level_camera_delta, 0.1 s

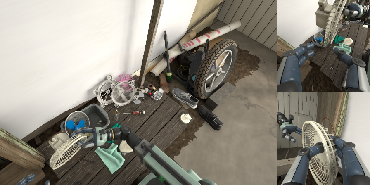R -232 799 269, -93 -26 -26, -23 -16 96, 0, tips 0 7 138, 12 16 149, -12 16 149. L -345 826 100, 16 49 86, 96 14 -25, 50, tips 0 34 145, 12 -33 147, -12 -34 147. Camera 1340, 7 82 56, 100 -8 0

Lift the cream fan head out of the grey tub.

R500499500500500501500t500519485i500468482m500467483 L516469518512503505499t500501499i500500500m500500500
